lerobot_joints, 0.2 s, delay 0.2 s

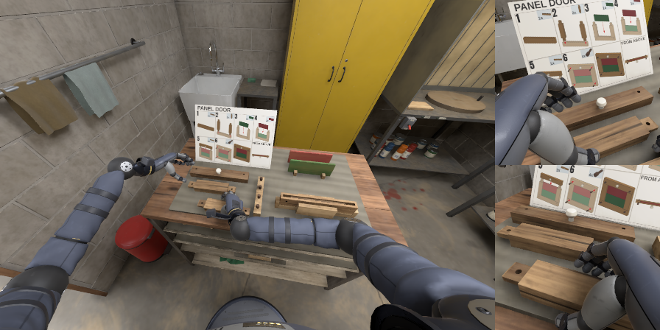R joints 40 18 -86 95 -15 -64 121, 510 73 37, 30 49 -82, 94 -27 19, 68, tips 15 5 125, 21 88 126, 4 88 125, -12 89 122, -27 91 109. L joints 31 39 -24 86 79 -53 1, 612 201 163, 0 -58 -81, -95 26 -19, 68, tips 15 -6 125, 21 -88 126, 4 -89 125, -12 -89 122, -27 -88 110. Torso joints 843. Base. Head -5 46. Camera 131 -7 676, 69 -6 -72, -9 -100 0
{"right_j1.pos": 40.5, "right_j2.pos": 17.5, "right_j3.pos": -86.3, "right_j4.pos": 95.1, "right_j5.pos": -15.2, "right_j6.pos": -63.6, "right_j7.pos": 121.3, "right_grip.pos": 71, "right_thumb_x.pos": 15.2, "right_thumb_y.pos": 5.4, "right_thumb_z.pos": 124.5, "right_index_x.pos": 21.0, "right_index_y.pos": 87.9, "right_index_z.pos": 125.6, "right_middle_x.pos": 4.1, "right_middle_y.pos": 88.4, "right_middle_z.pos": 125.3, "right_ring_x.pos": -12.4, "right_ring_y.pos": 89.2, "right_ring_z.pos": 121.7, "right_little_x.pos": -27.5, "right_little_y.pos": 90.9, "right_little_z.pos": 108.5, "left_j1.pos": 30.6, "left_j2.pos": 38.9, "left_j3.pos": -24.3, "left_j4.pos": 86.0, "left_j5.pos": 78.9, "left_j6.pos": -52.7, "left_j7.pos": 1.3, "left_grip.pos": 71, "left_thumb_x.pos": 15.1, "left_thumb_y.pos": -5.6, "left_thumb_z.pos": 124.6, "left_index_x.pos": 21.0, "left_index_y.pos": -87.9, "left_index_z.pos": 125.6, "left_middle_x.pos": 4.1, "left_middle_y.pos": -88.8, "left_middle_z.pos": 125.3, "left_ring_x.pos": -12.4, "left_ring_y.pos": -88.9, "left_ring_z.pos": 121.6, "left_little_x.pos": -26.8, "left_little_y.pos": -87.6, "left_little_z.pos": 109.6, "t1.pos": 843.5, "forward.pos": 0.0, "left.pos": 0.0, "turn_left.pos": 0.0, "pan.pos": -4.9, "tilt.pos": 46.0}

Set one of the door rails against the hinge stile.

{"right_j1.pos": 40.5, "right_j2.pos": 17.4, "right_j3.pos": -86.5, "right_j4.pos": 94.7, "right_j5.pos": -15.5, "right_j6.pos": -63.4, "right_j7.pos": 121.7, "right_grip.pos": 69, "right_thumb_x.pos": 15.2, "right_thumb_y.pos": 7.4, "right_thumb_z.pos": 124.5, "right_index_x.pos": 21.0, "right_index_y.pos": 86.0, "right_index_z.pos": 125.6, "right_middle_x.pos": 4.1, "right_middle_y.pos": 85.9, "right_middle_z.pos": 125.3, "right_ring_x.pos": -12.4, "right_ring_y.pos": 86.6, "right_ring_z.pos": 121.7, "right_little_x.pos": -27.4, "right_little_y.pos": 87.4, "right_little_z.pos": 109.4, "left_j1.pos": 30.6, "left_j2.pos": 39.0, "left_j3.pos": -24.3, "left_j4.pos": 86.2, "left_j5.pos": 78.9, "left_j6.pos": -52.8, "left_j7.pos": 1.4, "left_grip.pos": 71, "left_thumb_x.pos": 15.2, "left_thumb_y.pos": -5.4, "left_thumb_z.pos": 124.5, "left_index_x.pos": 21.0, "left_index_y.pos": -88.1, "left_index_z.pos": 125.6, "left_middle_x.pos": 4.1, "left_middle_y.pos": -89.1, "left_middle_z.pos": 125.3, "left_ring_x.pos": -12.5, "left_ring_y.pos": -89.6, "left_ring_z.pos": 121.6, "left_little_x.pos": -27.5, "left_little_y.pos": -90.4, "left_little_z.pos": 108.7, "t1.pos": 842.5, "forward.pos": -0.1, "left.pos": 0.0, "turn_left.pos": 0.0, "pan.pos": -4.9, "tilt.pos": 46.0}
